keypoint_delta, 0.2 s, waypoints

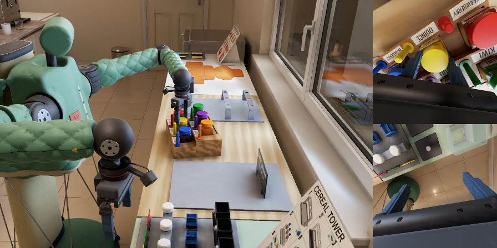R -148 568 685, 0 100 0, -17 0 -99, 110. L -10 743 1619, 0 100 0, 58 0 81, 53. Base. Camera 860, 1 43 90, 100 -2 0

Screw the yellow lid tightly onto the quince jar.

R500500500500501500500500500 L500500500509500473489500526 B500500500
